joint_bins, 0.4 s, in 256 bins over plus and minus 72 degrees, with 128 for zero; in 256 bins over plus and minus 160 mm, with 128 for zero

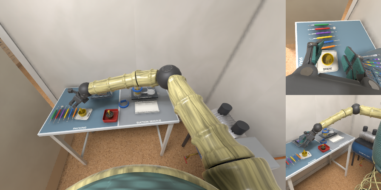R joints 91 -9 73 80 -107 -32 -149, 688 502 145, 23 66 -72, 94 -34 -1, 64. Torso joints 760. Camera 132 4 753, 73 2 -69, 2 -100 0

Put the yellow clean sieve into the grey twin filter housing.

128 126 127 126 129 128 127 146 128
